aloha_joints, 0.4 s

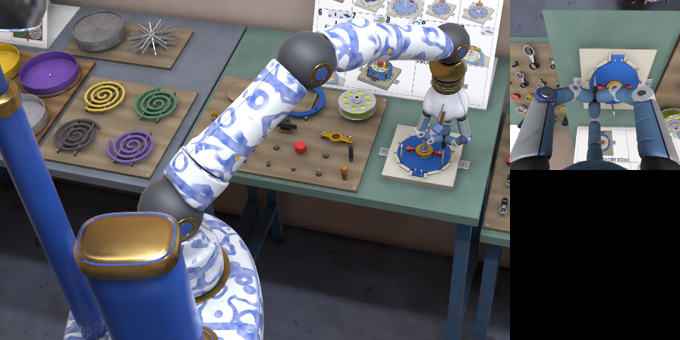R joints 56 52 -1 64 1 63 -101, 393 -498 80, 1 -2 -100, 71 70 -1, 5, tips 0 -11 132, 9 5 131, -9 5 131. Torso joints 512. Base. Camera -878 -301 1317, 69 11 -71, 5 -99 -10
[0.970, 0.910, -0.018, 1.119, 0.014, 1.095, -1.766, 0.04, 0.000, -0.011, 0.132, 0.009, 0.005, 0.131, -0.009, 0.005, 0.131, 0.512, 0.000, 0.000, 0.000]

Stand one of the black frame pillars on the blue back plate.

[0.971, 0.916, -0.018, 1.132, 0.013, 1.077, -1.766, 0.00, 0.000, -0.007, 0.129, 0.004, 0.001, 0.127, -0.005, 0.001, 0.128, 0.512, 0.000, 0.000, 0.000]
